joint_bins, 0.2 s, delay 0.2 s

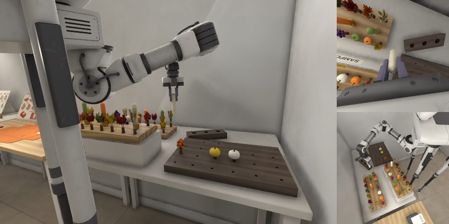R joints 38 110 -90 106 -71 85 13, 697 135 234, 0 0 -100, 81 -59 0, 21. Torso joints 675. Base. Camera 49 -531 382, 65 72 -23, 73 -68 -5

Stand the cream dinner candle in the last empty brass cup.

108 129 127 130 129 126 150 35 129 128 128 128
